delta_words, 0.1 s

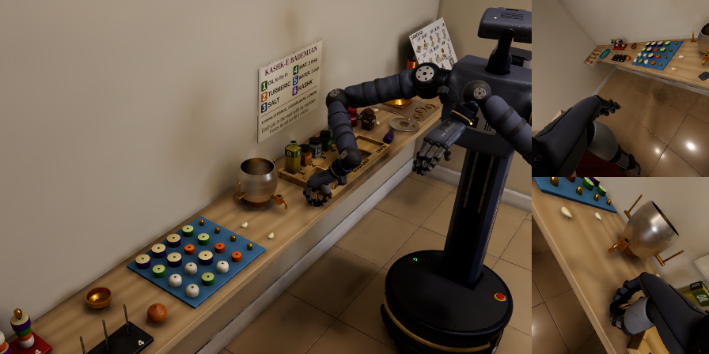R 199 1177 1703, 1 100 7, -98 0 20, 21, tips 15 29 124, 23 64 125, 6 65 125, -10 40 59, -21 40 54. L 482 825 1395, 0 100 0, 86 0 50, 96, tips 15 12 123, 21 -106 124, 4 -106 125, -13 -107 122, -28 -104 102. Base. Camera 1192, 1 53 85, 100 -1 0

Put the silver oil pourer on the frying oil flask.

R up 15 away 2 close 15t502518495i498491497m500492497r500501498l500501498 L right 0 tipaway 0 B500500500
